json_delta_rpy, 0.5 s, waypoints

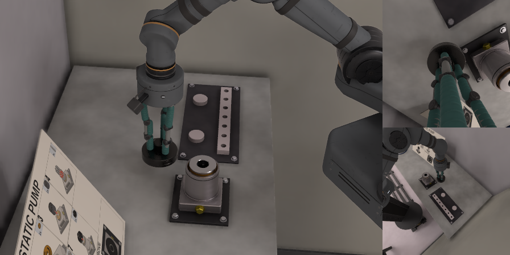R 428 412 938, 0 1 -100, -36 -93 -1, 28. Camera -591 926 1880, 68 -40 -62, -49 -87 3

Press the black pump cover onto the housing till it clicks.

{"arm": {"position": {"x": -100.0, "y": -28.9, "z": 113.6}, "rotation": {"roll": -0.2, "pitch": 0.1, "yaw": 0.0}, "grip": 0.14}}
